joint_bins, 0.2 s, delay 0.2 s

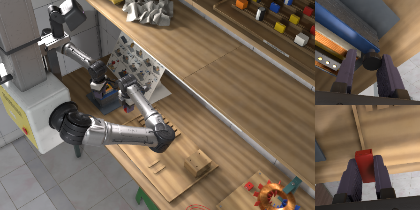R joints 60 30 -76 117 66 -100 84, 415 -83 152, 0 0 -100, -6 -100 0, 20. L joints 65 39 -90 121 66 -86 19, 390 127 109, 0 0 -100, -90 -45 0, 33. Torso joints 388. Base. Camera -343 -1048 1544, 47 47 -74, 73 -68 3

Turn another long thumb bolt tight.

128 128 128 129 128 128 129 3 131 111 127 115 131 127 132 86 128 128 128 128
